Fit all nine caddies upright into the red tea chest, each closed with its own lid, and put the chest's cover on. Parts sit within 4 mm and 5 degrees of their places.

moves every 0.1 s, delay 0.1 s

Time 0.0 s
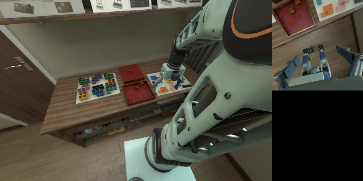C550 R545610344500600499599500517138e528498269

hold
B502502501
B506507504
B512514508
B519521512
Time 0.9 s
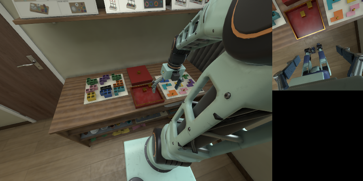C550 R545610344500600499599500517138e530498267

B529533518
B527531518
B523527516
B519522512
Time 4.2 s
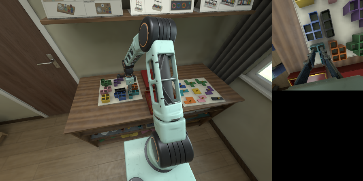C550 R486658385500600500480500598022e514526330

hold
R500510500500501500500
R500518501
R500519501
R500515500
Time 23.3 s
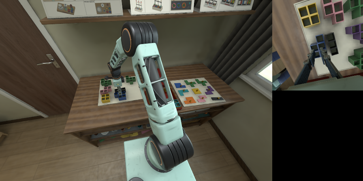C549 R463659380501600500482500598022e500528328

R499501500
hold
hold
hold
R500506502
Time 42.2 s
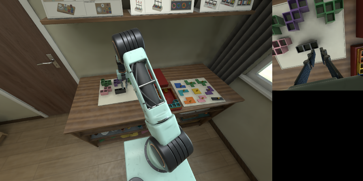C549 R471657397501600500597500524022e492534329

R485507506
R494505502
hold
hold
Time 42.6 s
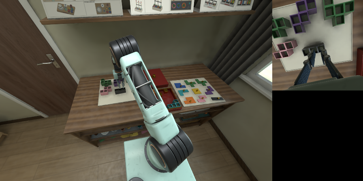C550 R465660400500600500597500524022e488540331

hold
hold
R500506499
R500512498e495505500
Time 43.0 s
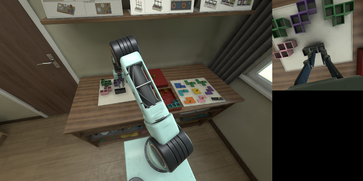C550 R465660400500600500597500524022e488539331

R500515498
R500514499
R501513500
R500511501
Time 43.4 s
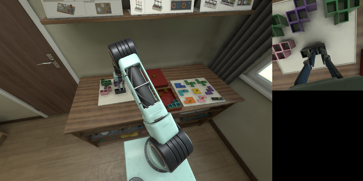C550 R465666399500600500597500525022e487542332

R500506501
R500503500
hold
R500501500500500500478
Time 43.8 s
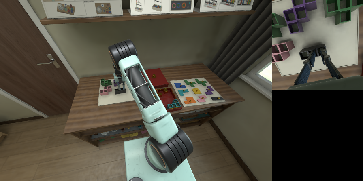C550 R465668399500600500597500524022e486544333

R500500500
hold
hold
hold
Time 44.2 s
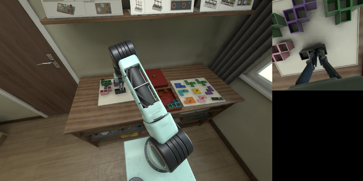C550 R465669399500600500597500524006e486544333

hold
hold
hold
R500489500
R501477500
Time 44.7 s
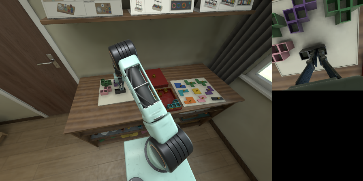C550 R465669399500600500597500525006e486544333

R503465499
R508461499500503500500
R526469497500511500500
R546483495500518500500
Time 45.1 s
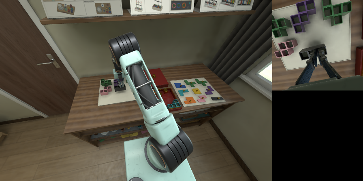C550 R467655399500600500597500523006e489536329

R559493495499522500500
R562498494499524500500
R562501493499525500500
R562500494500524500500
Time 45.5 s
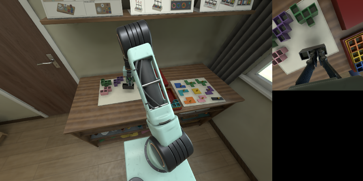C550 R490651396499600500600501491006e498528326

R561500494500524500500
R562500494500524499500
R562500493499524499500
R562500493499524500500e517499504
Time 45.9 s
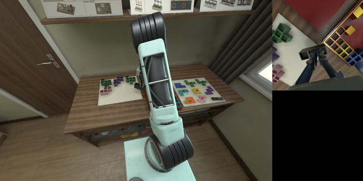C550 R517651393499600501590501455006e508524326

R562500494500524500500
R561501494500524500500
R562500493500524499500
R561500494500524499500
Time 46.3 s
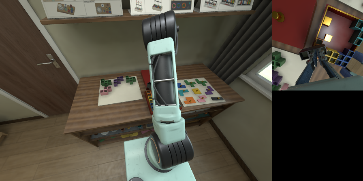C549 R544651390499600500567501426006e517524328

R562500493500524500500
R561501494500524500500
R554502495500521500500
R543504496500517499500
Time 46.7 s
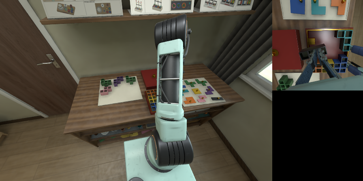C550 R571651387499600500536501407006e527527332

R529506497500511499500
R516507498501506499500
R506505499
R501501499500501500500
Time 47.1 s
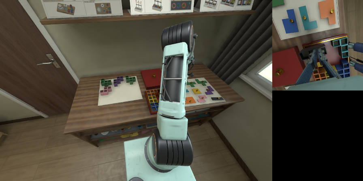C550 R585654385500600501518501402006e534531335

hold
hold
hold
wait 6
R499508498
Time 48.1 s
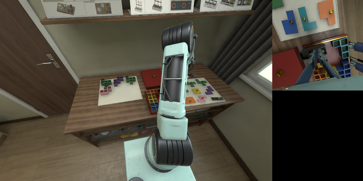C550 R585654385500600501517501401006e534531335

R498514496
R498514497
R499508499
R500506499
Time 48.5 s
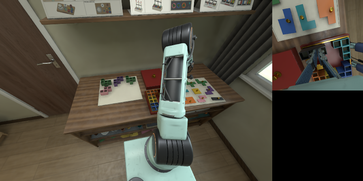C550 R584658384500600501517501401006e535533336

R500505500
hold
R500500500
hold
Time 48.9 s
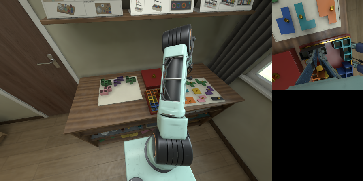C550 R584660384500600501517501401006e535534337

hold
R500508500
R500516501
R500517501
R500512501
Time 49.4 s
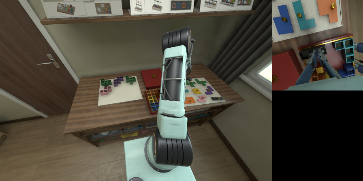C550 R584665384500600500517501401006e536536338

R500507500
R499504500500500500516
hold
hold
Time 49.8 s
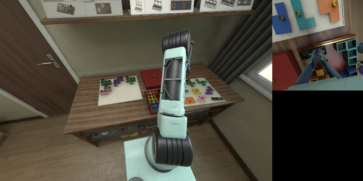C549 R584668384500600500517500401011e536538340

hold
hold
hold
R500488500
R497477502
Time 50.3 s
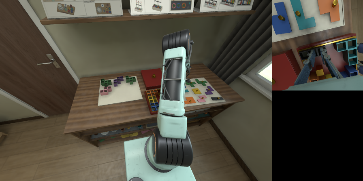C550 R584667384499600500517500401022e536538340

R481474509
R464479518
R450488525
R443496528e465505503
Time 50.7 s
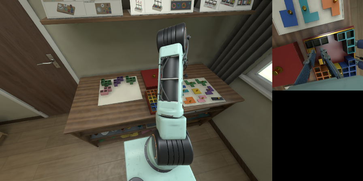C549 R574657390500600501517501401022e530533337

R440500530e465510505
R441501530500499500500e468511505
R442500529e471512504
R442500529e473514504
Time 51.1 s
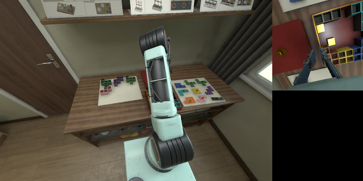C550 R548657403500600500518500402022e515536338

R442500529e475517505
R441500529e476519506
R441500529500499501500e478522507
R442500529e480526508
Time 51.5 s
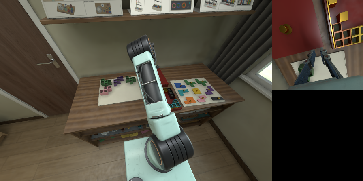C550 R522657416500600500518500402022e503544340

R442500529
R443501528
R449502525
R457504522
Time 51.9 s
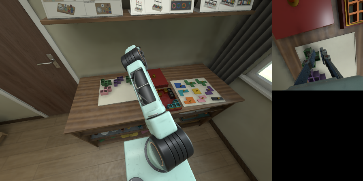C550 R497657429500600499518499402022e495557345

R472506516
R485507509
R494504504
hold
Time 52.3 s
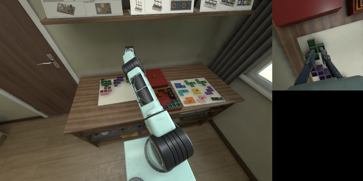C550 R486660434500600500519500402022e495571348

R501500501
hold
hold
R500500500
hold
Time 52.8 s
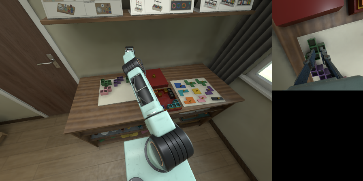C550 R486660434500600500519500402022e495571349

hold
R500506499
R499513499
R499515499
R500514499
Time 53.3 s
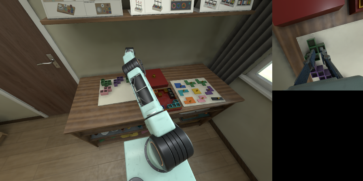C549 R486663434500600500519500402022e495572349

R500512500
R500511501
R500507500
hold
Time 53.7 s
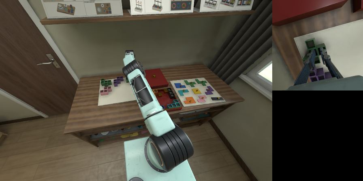C550 R486668434500600500519500402022e495575349

R500500500
hold
R500501500500500500478
R500500500
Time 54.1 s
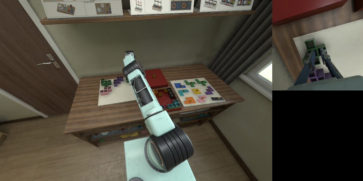C550 R486669434500600500519500402022e495575349

hold
hold
hold
hold
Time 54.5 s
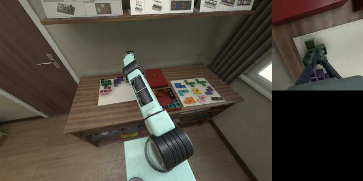C550 R486669434500600500519500402006e495575349

hold
hold
R500488500
R501475499
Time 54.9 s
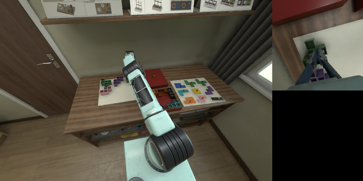C550 R486669434500600500519500402006e495576349

R503462497
R508459494
R523469484
R539486472
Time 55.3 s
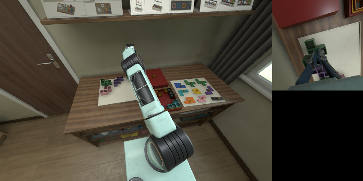C550 R489653432500600501519501402006e494565347

R549495464
R551498462499500499500e506462482
R552500461
R553501461
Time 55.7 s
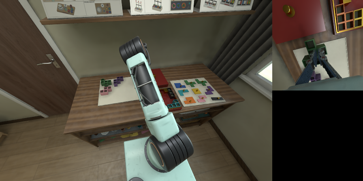C550 R510651416500600501519501402006e496544338

R554500461
R555500461
R553500461
R553500461
